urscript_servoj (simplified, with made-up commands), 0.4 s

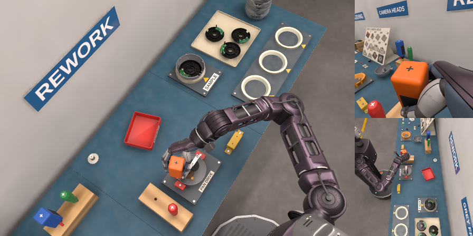R joints 81 45 -65 114 94 -53 57, 455 18 250, -32 65 -69, 90 44 1, 37, tips 10 13 104, 18 62 105, 4 63 105, -10 63 102, -23 61 91. Torso joints 590. Base. Camera 254 181 1177, 31 -30 -91, -76 -65 -4
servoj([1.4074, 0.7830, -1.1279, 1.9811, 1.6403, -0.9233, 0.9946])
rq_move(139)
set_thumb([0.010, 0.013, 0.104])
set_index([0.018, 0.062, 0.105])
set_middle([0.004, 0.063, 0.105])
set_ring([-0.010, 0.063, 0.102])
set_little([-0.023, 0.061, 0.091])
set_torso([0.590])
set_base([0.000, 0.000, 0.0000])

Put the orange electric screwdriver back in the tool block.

servoj([1.4916, 0.7123, -1.2240, 2.1257, 1.1999, -0.9660, 1.5965])
rq_move(186)
set_thumb([0.013, 0.040, 0.098])
set_index([0.018, 0.051, 0.103])
set_middle([0.004, 0.054, 0.102])
set_ring([-0.010, 0.060, 0.102])
set_little([-0.022, 0.059, 0.091])
set_torso([0.589])
